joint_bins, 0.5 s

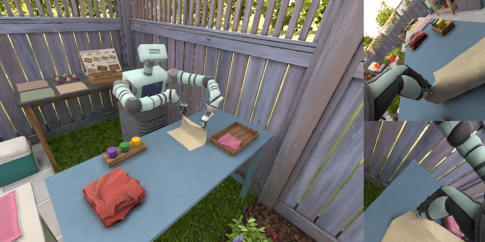R joints 102 42 -76 120 86 -60 50, 409 81 122, 2 4 -100, 28 96 5, 0, tips 12 33 105, 18 39 105, 4 40 106. L joints 98 48 -74 73 134 -69 -21, 622 63 122, -1 0 -100, -18 98 0, 0, tips 13 -33 105, 19 -43 106, 4 -42 106. Torso joints 141. Base. Camera 1215 -728 775, -60 60 -53, 68 73 4

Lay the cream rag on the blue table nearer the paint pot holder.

119 145 128 141 127 132 119 0 128 128 128 128 128 128 128 128 128 133 117 119 125 123 140 132 0 128 128 128 128 128 128 128 128 128 128 128 128 128
